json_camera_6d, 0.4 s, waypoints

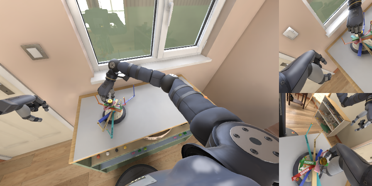R -190 50 592, -1 70 72, -62 56 -55, 14, tips 15 26 125, 15 66 126, 6 43 74, -10 40 66, -21 39 60. L -423 91 404, 0 68 73, 11 73 -68, 20, tips 15 -22 125, 15 -72 126, 6 -43 74, -10 -40 66, -21 -39 60. Base. Head -26 46. Camera 624, 0 -70 -72
{"right": {"position": [-0.190, 0.050, 0.592], "rotation": [0.783, 0.450, -0.430, -0.622, 0.560, -0.547], "gripper": 0.014, "thumb": [0.015, 0.026, 0.125], "index": [0.015, 0.066, 0.126], "middle": [0.006, 0.043, 0.074], "ring": [-0.010, 0.040, 0.066], "little": [-0.021, 0.039, 0.060]}, "left": {"position": [-0.423, 0.091, 0.404], "rotation": [0.994, -0.079, 0.074, 0.108, 0.729, -0.676], "gripper": 0.020, "thumb": [0.015, -0.022, 0.125], "index": [0.015, -0.072, 0.126], "middle": [0.006, -0.043, 0.074], "ring": [-0.010, -0.040, 0.066], "little": [-0.021, -0.039, 0.060]}, "base": [0.000, 0.000, 0.000], "head": [-0.449, 0.801]}

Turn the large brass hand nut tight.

{"right": {"position": [-0.188, 0.050, 0.592], "rotation": [0.276, 0.696, -0.663, -0.961, 0.197, -0.193], "gripper": 0.000, "thumb": [0.017, 0.036, 0.122], "index": [0.016, 0.056, 0.123], "middle": [0.006, 0.044, 0.070], "ring": [-0.010, 0.040, 0.063], "little": [-0.020, 0.039, 0.057]}, "left": {"position": [-0.421, 0.091, 0.404], "rotation": [0.994, -0.078, 0.074, 0.108, 0.729, -0.676], "gripper": 0.020, "thumb": [0.015, -0.022, 0.125], "index": [0.015, -0.072, 0.126], "middle": [0.006, -0.043, 0.074], "ring": [-0.010, -0.040, 0.065], "little": [-0.021, -0.039, 0.060]}, "base": [0.000, 0.000, 0.000], "head": [-0.452, 0.801]}
